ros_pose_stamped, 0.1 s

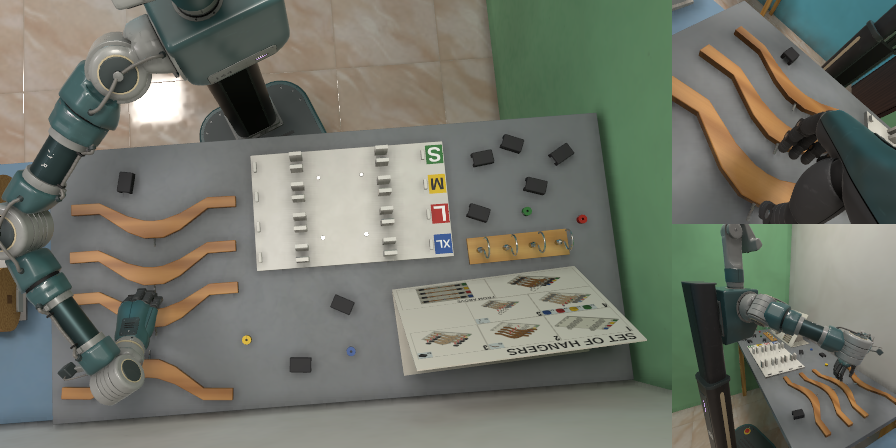R 404 -416 852, -1 -1 -100, -92 39 0, 56, tips 15 12 124, 21 82 125, 4 82 125, -12 83 122, -27 85 109. Base. Camera 565 -24 2119, -12 6 -99, 46 89 -1
pose: {position: {x: 0.4036, y: -0.4161, z: 0.8521}, orientation: {x: 0.551, y: -0.834, z: 0.003, w: 0.005}}
gripper: {position: 0.0556}
thumb: {thumb_x: 0.0151, thumb_y: 0.0115, thumb_z: 0.1242}
index: {index_x: 0.0210, index_y: 0.0820, index_z: 0.1253}
middle: {middle_x: 0.0041, middle_y: 0.0824, middle_z: 0.1254}
ring: {ring_x: -0.0124, ring_y: 0.0832, ring_z: 0.1217}
little: {little_x: -0.0273, little_y: 0.0846, little_z: 0.1090}
base: {forward: 0.0000, left: 0.0000, turn_left: 0.000}

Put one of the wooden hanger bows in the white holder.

pose: {position: {x: 0.4034, y: -0.4168, z: 0.8495}, orientation: {x: 0.551, y: -0.834, z: 0.003, w: 0.007}}
gripper: {position: 0.0557}
thumb: {thumb_x: 0.0149, thumb_y: 0.0112, thumb_z: 0.1243}
index: {index_x: 0.0209, index_y: 0.0820, index_z: 0.1253}
middle: {middle_x: 0.0041, middle_y: 0.0823, middle_z: 0.1259}
ring: {ring_x: -0.0125, ring_y: 0.0837, ring_z: 0.1217}
little: {little_x: -0.0273, little_y: 0.0847, little_z: 0.1090}
base: {forward: -0.0001, left: 0.0000, turn_left: 0.000}
